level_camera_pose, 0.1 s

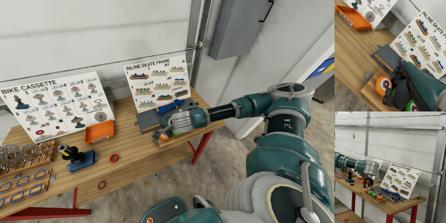R -11 515 318, 0 100 0, -53 0 85, 17, tips 17 24 107, 17 69 108, 7 43 74, -10 40 66, -21 39 60. Base. Head -23 48. Camera 574, 0 74 67, 100 0 0
R497629330500600500447500585017t500500500i500500500m500500500r500500500l500500500 B500500500 E500500

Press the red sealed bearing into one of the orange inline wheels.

R497630329500600500446500584017 E501500
